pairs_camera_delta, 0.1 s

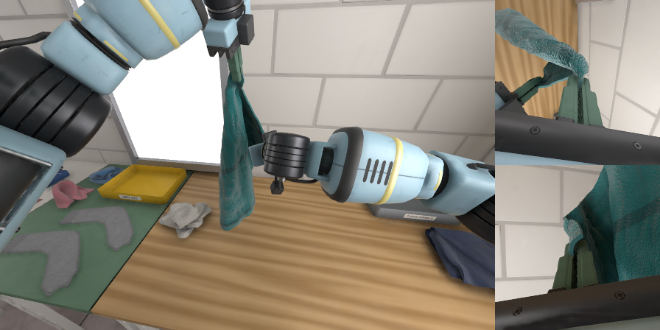R 58 -51 491, -4 -16 99, -96 27 1, 3. L -24 -220 400, 11 42 90, 36 -86 36, 3. Base. Head 8 32. Camera 1402, 0 -85 -53

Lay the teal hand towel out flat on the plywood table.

R: position x=+10 y=-7 z=-1 rotation rx=+0.0 ry=+0.3 rz=-3.3 grip=-2 | L: position x=-3 y=-1 z=+4 rotation rx=+2.5 ry=+4.0 rz=+7.8 grip=-3 | base forward=+0 left=+0 turn_left=+0.0 | head pan=+0.1 tilt=+0.0
